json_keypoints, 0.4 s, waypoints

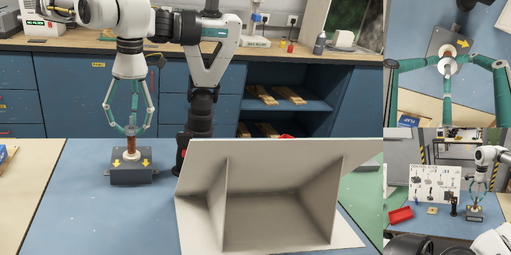R 544 -271 144, 0 0 -100, 99 -11 0, 33, tips 0 -22 199, 20 11 199, -20 12 199. Base. Camera 1224 -206 526, -87 12 -48, 9 99 8
{"arm": {"points": [544.4, -271.3, 264.1, 517.8, -268.7, 144.2, 570.1, -274.2, 144.0], "thumb": [0.0, -21.6, 198.7], "index": [19.9, 11.4, 199.2], "middle": [-20.2, 12.1, 199.2]}, "base": [0.0, 0.0, 0.000]}

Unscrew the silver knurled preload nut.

{"arm": {"points": [544.2, -272.0, 264.4, 516.0, -262.6, 144.5, 571.4, -280.9, 144.2], "thumb": [0.0, -24.5, 198.9], "index": [22.6, 12.7, 199.3], "middle": [-22.6, 14.1, 199.4]}, "base": [0.0, -0.1, 0.000]}
